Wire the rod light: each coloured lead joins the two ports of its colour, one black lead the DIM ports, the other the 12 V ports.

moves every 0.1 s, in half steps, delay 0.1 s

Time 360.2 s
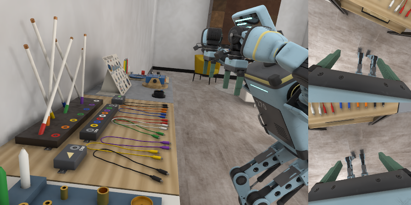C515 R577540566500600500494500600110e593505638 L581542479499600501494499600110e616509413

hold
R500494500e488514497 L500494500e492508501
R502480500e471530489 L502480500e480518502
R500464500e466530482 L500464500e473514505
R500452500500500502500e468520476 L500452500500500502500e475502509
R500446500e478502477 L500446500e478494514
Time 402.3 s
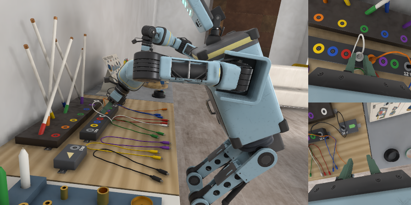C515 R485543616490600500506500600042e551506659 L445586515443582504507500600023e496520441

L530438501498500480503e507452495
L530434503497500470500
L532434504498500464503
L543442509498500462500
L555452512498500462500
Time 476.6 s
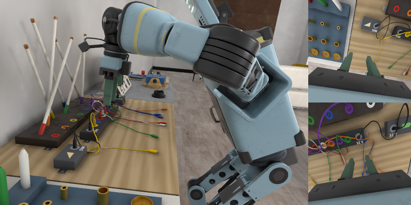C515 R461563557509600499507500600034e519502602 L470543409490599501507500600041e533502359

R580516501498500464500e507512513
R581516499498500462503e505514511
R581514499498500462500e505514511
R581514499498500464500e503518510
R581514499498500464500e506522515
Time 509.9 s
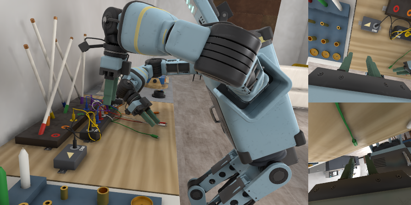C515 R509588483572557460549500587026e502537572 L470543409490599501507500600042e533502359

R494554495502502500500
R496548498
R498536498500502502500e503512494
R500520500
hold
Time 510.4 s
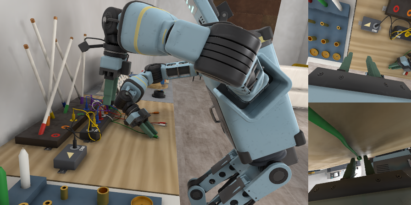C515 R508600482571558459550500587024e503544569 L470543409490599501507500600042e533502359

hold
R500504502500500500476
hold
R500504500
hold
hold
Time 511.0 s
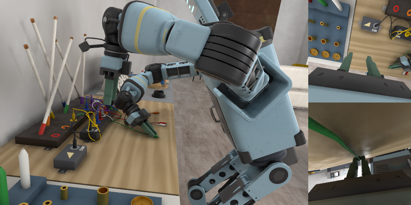C515 R509600482571557459550500587012e503544569 L470543410490599501507500600042e533501359

hold
hold
R496480498503498506500
R492456499507496513500
R492432503510494519500
R491422505513492526500
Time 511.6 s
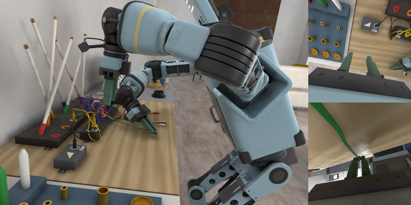C515 R507594482568563463548500588012e502539569 L470543409490600501507500600042e533501359

R487416507515490528500e493402493
R483418508515490528500
R472422515515490530500
R461430524515490532500
R448440532513490532500
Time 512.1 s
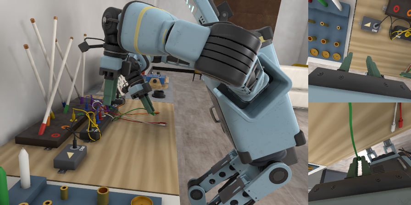C515 R502572485550584478540500591012e501515568 L470543409490600501507500600042e533501359

R437456539513490532500
R426470546514490534500e514448504
R424482550512488536500e513454506
R422486550512488536500
R422490550512490536500
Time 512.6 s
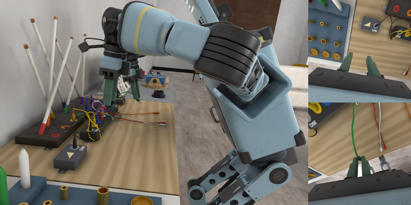C515 R483562497522597492531500595012e504500569 L470543409490600501507500600042e533502359

R418492545510490535500
R417496541508490535500
R416500535508490537500
R412506530508490537500e504490500
R411510524508490537500
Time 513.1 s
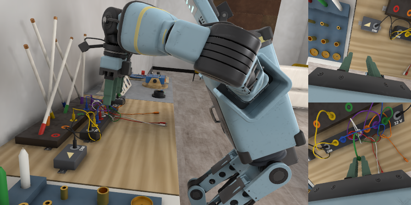C515 R461561508489599502521500598012e506496572 L470543409490599501507500600042e533502359

R411512518506488537500
R412516514506488537500
R410520514506490537500
R410520512504490537500
R412522512502490534500
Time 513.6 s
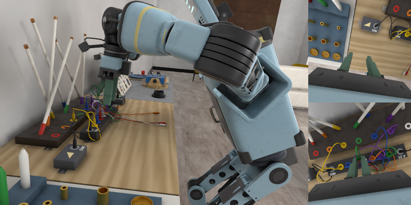C515 R436565514456590505511499599012e505498570 L470543409490599501507500600042e533502359

R416534511501494524500e488534485
R427546508499496512500e485542476
R451560505499498506500
R475568503500500502500
R492564501
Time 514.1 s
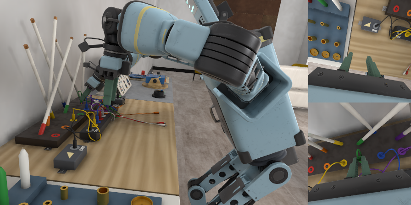C515 R418577516443582504507500600012e502508566 L470543409490600501507500600042e533501359

R498550500
R500530498
R500512500
R500504500
hold
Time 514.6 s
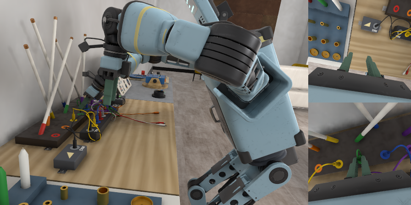C515 R417586516443582504507500600012e500515564 L470543409490599501507500600042e533501359

hold
hold
R500510502500500502500
R500520502
R500524502
R498522500
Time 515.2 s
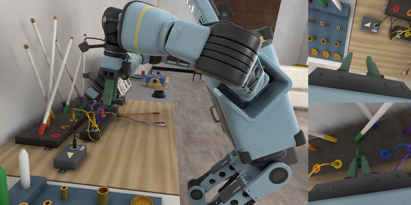C515 R417589517443582504507500600012e500516564 L470543409490599501507500600042e533501359

R498528500
R498534500
R498534500
R498530500
R500510500
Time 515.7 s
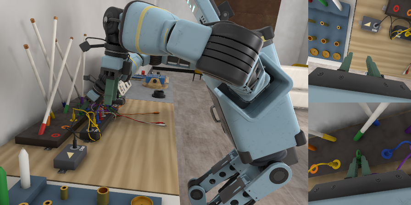C515 R417591517441581504507500600012e500518564 L471543409490599501507500600042e533501359

R500498500
R500496500
hold
hold
hold
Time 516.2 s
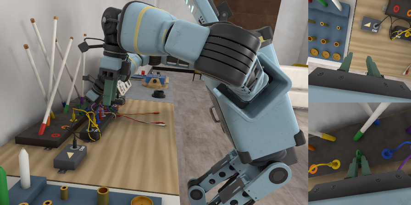C515 R417591517443582504507500600012e500517564 L470543409490600501507500600042e533501359

R500496500500500502511 L507504523499498494500
R502492500 L517510550500494486500
R510476501 L526516573498490480500
R520458500500500498500 L530520588499490474500
R528436501500500496500 L533520598501490472500e443478558
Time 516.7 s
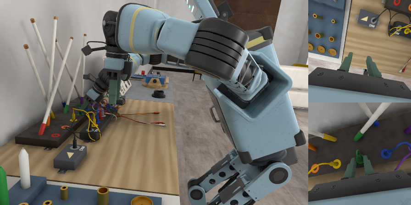C515 R418588517442581504507500600023e500516565 L474545419499600500503500600042e527499364

R532424506499500492504e514442522 L535520601501488472500e445480562
R535414514499500488500 L535520599501488472500e445490564
R540410521500500484500 L535520601503488470500e446498564
R550420538500500484500 L535520601503488472500e448504569
R558436557500500484504 L533522598503488472500e452510567
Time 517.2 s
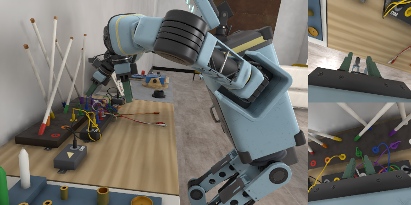C515 R427567519449586503507500600027e505500572 L483550446526596502492500600042e511495381

R564452572498500484500 L535522601505488472500e456516566
R566466578498500484500 L535522601507488471500e458524566
R567478582500500482500 L535522601507488471500e463528564
R567480582500500482505 L533520600507488473500e467530565
R569480584500500484500 L535520601507488473500e468538567
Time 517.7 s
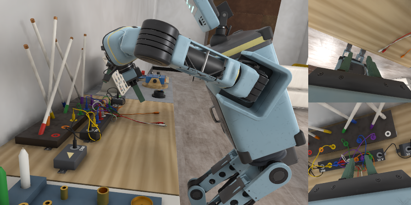C515 R444554538462592502507500600031e516492592 L493556473551586510481500598042e500500400

R567480584500500484500 L535520599507488473500
R567480586500500482500 L535522599509488473500e475562560
R567482584500500482504 L533522598509488473500e477584560
R567482584500500484500e557530565 L533522598509488473500e484594557
R569482584498500484500e558538561 L532520590509488475500e492586553
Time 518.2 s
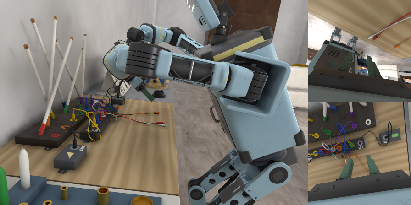C515 R463548560476597501506500600040e532492611 L503562501570568522470500595042e492516417

R567480584498502484500e554538554 L526514573506492485500e497554548
R564482580500502484500 L518512552503496492500e502528534
R549486564501500488500 L509506527502498498500
R535490544501500494503
R518496522
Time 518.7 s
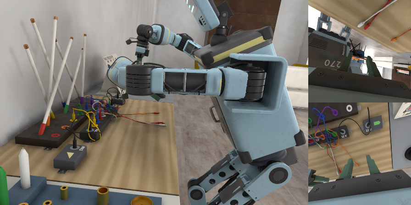C515 R480543581489599500507500600040e547500625 L509566518577557529464500593042e491529429

hold
hold
R500502500
hold
hold
hold
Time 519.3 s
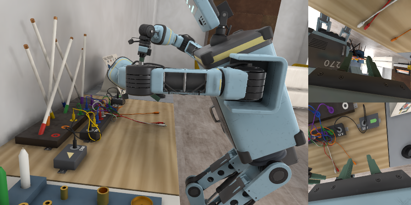C515 R482543584490599501507500600043e550501627 L509566518576558529464500593042e491529429

B500498500
B500494500
R500500502 B500489500
B500483500
B500478500
B500473500
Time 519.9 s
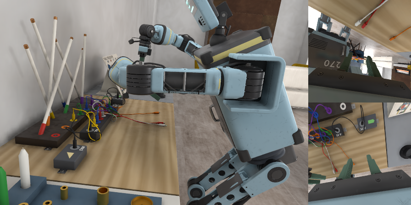C515 R483543588490599501507500600043e550501631 L509566522576558529464500593042e491529433

B500470500
B500468500
B500466500
B500464500
B500464500
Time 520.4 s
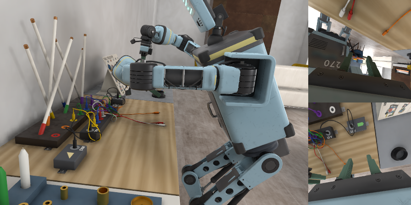C515 R484543605490599501507500600043e551501648 L510566539576558529464500593042e492529450

B500466500
B500469500
B499472501
B499476501
B500480500
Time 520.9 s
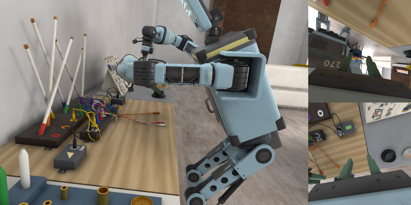C515 R485543623490599500507500600043e552501666 L511566557576558529464500593042e494529468

B500486500
B500491500
hold
hold
hold
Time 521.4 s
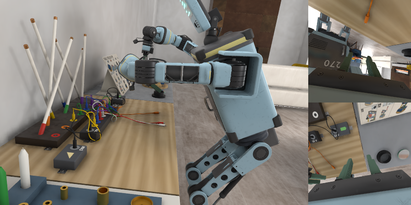C515 R485543630490599500507500600043e553501673 L512566564576558529464500593042e494529475

hold
hold
L500504500
L500520498
L500542498500500500503
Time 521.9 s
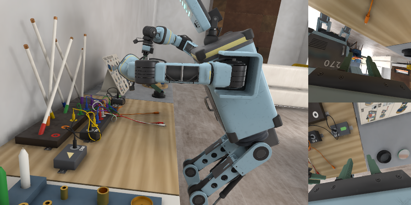C515 R485543629490599500507500600043e553501672 L512566564576558529464500593042e494529475

L500562498
L500570496
L500558496
L500542498e504516500
L500524498
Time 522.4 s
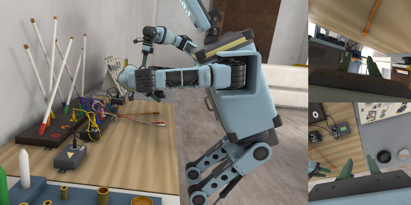C515 R485543629490599500507500600043e553501672 L512581563576557529464500593045e495538475

L500510500
hold
hold
hold
L500520502500500500480
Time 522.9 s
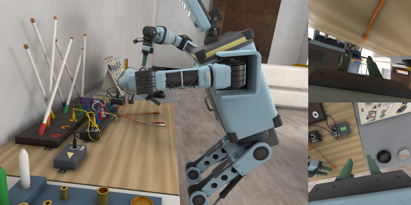C515 R485543629490599500507500600043e553501672 L512584563576558529464500593045e496539475

L498542502
L496554502
L496554502
L498546502
L500534502e503514508
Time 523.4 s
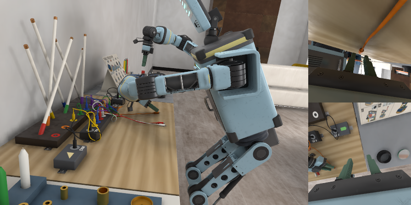C515 R485543629490599501507500600043e553501672 L511596563576557529464500593025e497545478

L500520500e502504504
hold
hold
hold
L500506500498498500476
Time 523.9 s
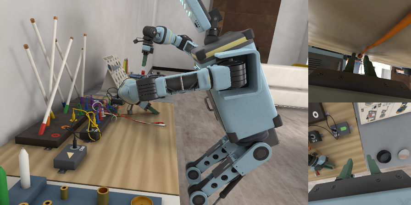C515 R486543629490599501507500600043e553501672 L511599564577557530464500593024e498547479

hold
hold
hold
hold
hold
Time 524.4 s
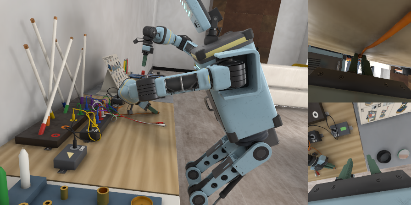C515 R486543630490599500507500600043e553501673 L511599564576557531463499593012e498547479

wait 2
L499482492497502506500
L495456489495504509500
L491426493494506515500
L491414493492508521500e487418492
L487410489491508525500e489408493
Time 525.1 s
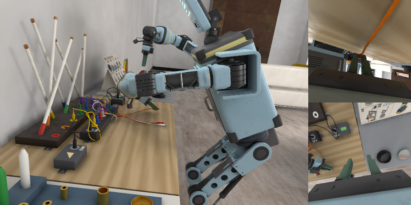C515 R485543629490599500507500600043e553501672 L510590563573563527465500594011e496540477

L484414480491508525500e493416491
L476418465491508525500e498422480
L466426448491508525500e504424468
L458446429493508527500e507434453
L451468414493508529500e511446439
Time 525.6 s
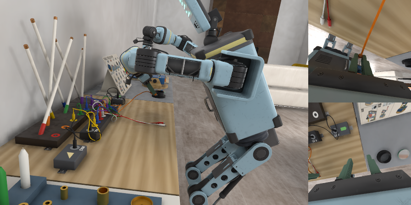C515 R485542630490599500507500600043e553501672 L504567555557581516472500596011e495517472

L448484406491508529500e513460435
L446490403491510529500e517464436
L446492403492510531500
L446492403492510531500
L446492403494510532500
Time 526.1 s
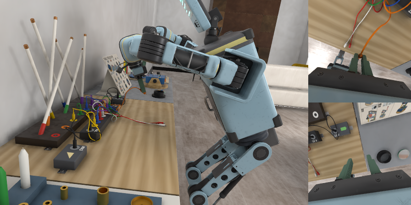C515 R485543630490599500507500600043e553501673 L490562530532594507480500598011e499505454

L444494403494508532500e532482429
L446492403494508532500e536486428
L446492405494510532500e538490432
L444492407496510532500e540498432
L440496409497508530500e539502438
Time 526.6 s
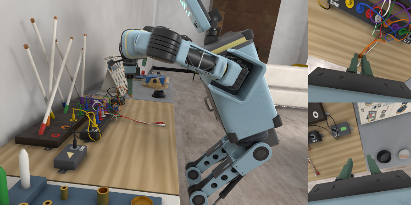C515 R485543629490599500507500600043e553501672 L475560503503600501489500599011e508501434

L429500418496508532500
L417506428496508532500
L408512445498508532500
L400516461500510532500
L393520470500510534500e496520498
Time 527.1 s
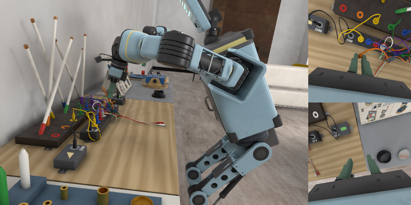C515 R486543629490599500507500600043e553501672 L454560482473596499497500600011e515505421

L392522476500508534500e489518507
L393524482500508532500e482524514
L397528484501508530500e482530514
L411540486502506520500e477530522
L429548488e475530529
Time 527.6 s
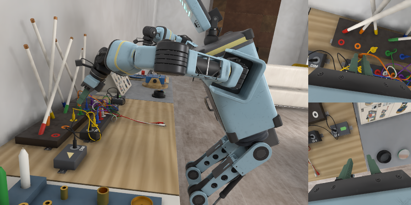C515 R486543629490599501507500600043e553501672 L425567475446584503506500600011e512511423

L456558495
L480564502
L496562504
L500548504
L500528502
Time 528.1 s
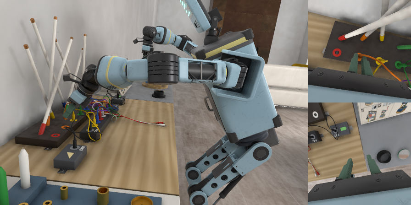C515 R485543629490599501507500600043e553501672 L415582474443582504507500600011e507520428

L500512500
L500502500
hold
hold
L499490492
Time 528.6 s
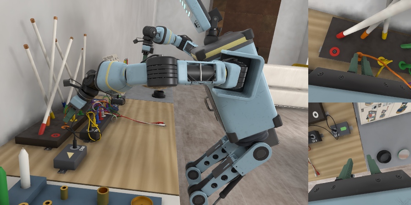C515 R485543629490599500507500600043e553501672 L414585474443582504507500600011e507522429

L500480486
L500476484
L500480486
L499488490
L498496496
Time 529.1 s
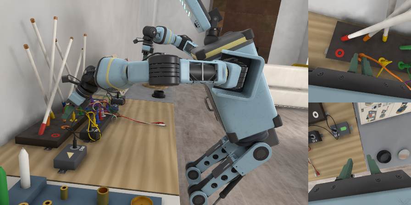C515 R485543629490599500507500600043e553501672 L414581470443582504507500600011e508520427

hold
hold
hold
L499508506500500502500
L501518512e495500508
L500524516500500502500
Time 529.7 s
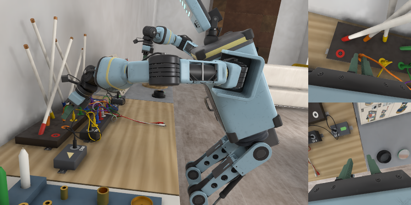C515 R486543629490599500507500600043e553501672 L414581471443582504507500600011e508520427

L498522516500500504500
L499524512
L499522508
L500522502
L500524500
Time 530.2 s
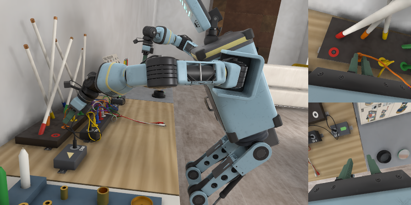C515 R485543629490599501507500600043e553501672 L414587474441581504507500600011e507523429

L500530498
L500534498
L500536498
L500532498
L500514498
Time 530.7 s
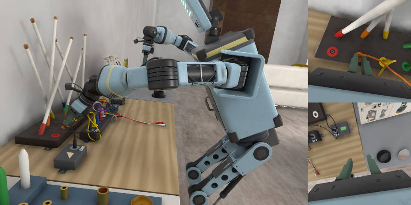C515 R486542630490599500507500600043e553501672 L414589474440580504507500600011e507524429

L500500498
L500498498
hold
hold
hold
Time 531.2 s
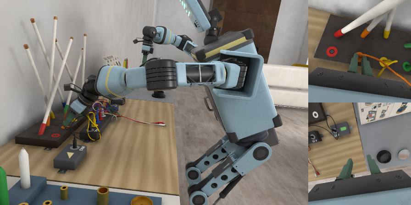C515 R485543630490599500507500600043e553501673 L414590474441581504507500600011e507524429

R509506477501500494500 L502498500500500500512
R518514450500502486500 L504494498
R522520426498502480500 L510476499
R528526411499502476500 L518454498e512468483
R533528403499502474500 L528434497499500494500
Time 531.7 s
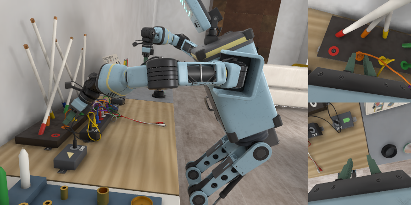C515 R489546617501600500508500600043e547499669 L415586474441581504507500600023e508523428

R533528403497502473500e441484451 L537420496500500486505
R533528401497502473500e442488447 L545412493500500480500
R531526401497502475500e440494443 L551410490498500478503
R531526401497502473500e438502439 L566418483499498476500
R531526401497502473500e441508437 L581430479499500476503
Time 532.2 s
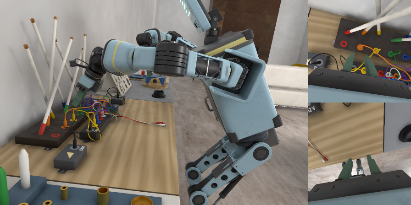C515 R498553590525597498510500600043e530496655 L427563472454589503507500600031e513511423

R533530401497502473500e443512433 L594446470499500474500
R533528401495502473500 L600454467499500474504
R533528403495504473500 L602462467499500474500
R531528403497504475500e454528426 L602464467497500473503e544488465
R531526403497502475500e459530421 L600464467497500475500e546486467
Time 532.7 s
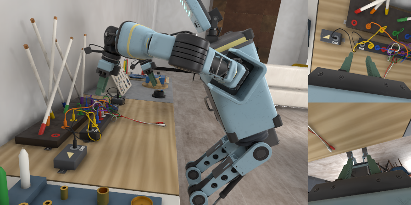C515 R507561563549587494512500599043e515501636 L454550463475597502507500600041e524505413

R533526401497502473500e461538419 L598466467499498476500e546490469
R531526401495502475500e466544422 L580474473500498482500
R531528403495502475500e473548420 L554480482499500490500
R531534407495502473500e479554421 L529490491
R530540409497502473500e485560420
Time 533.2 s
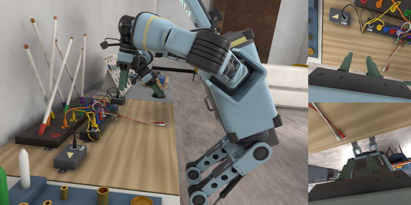C515 R516568536569572491513500599043e505511614 L474543457489599500506500600041e535503405

R525552420497504475500e490568426
R519560434496504479500
R515558457496502485500
R509544477
R503526492
